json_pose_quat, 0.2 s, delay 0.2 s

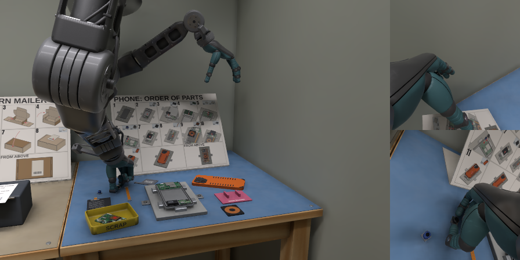R 22 113 -4, 1 3 -100, 47 88 3, 10, tips 18 29 106, 18 65 108, 7 43 74, -10 40 66. L 402 220 328, 0 0 -100, -100 0 0, 96, tips 15 12 123, 21 -106 124, 4 -106 125, -13 -107 122. Base. Camera -23 -805 368, 30 93 -20, 95 -30 1
{"right": {"position": [0.022, 0.113, -0.004], "rotation": [0.001, 0.240, 0.971, 0.017], "gripper": 0.010, "thumb": [0.018, 0.029, 0.106], "index": [0.018, 0.065, 0.108], "middle": [0.007, 0.043, 0.074], "ring": [-0.010, 0.040, 0.066]}, "left": {"position": [0.402, 0.220, 0.328], "rotation": [0.000, -0.707, 0.707, 0.000], "gripper": 0.096, "thumb": [0.015, 0.012, 0.123], "index": [0.021, -0.106, 0.124], "middle": [0.004, -0.106, 0.125], "ring": [-0.013, -0.107, 0.122]}, "base": [0.000, 0.000, 0.000]}

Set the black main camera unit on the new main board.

{"right": {"position": [0.022, 0.113, -0.005], "gripper": 0.002, "thumb": [0.018, 0.034, 0.106], "index": [0.018, 0.058, 0.108], "ring": [-0.010, 0.040, 0.067]}}
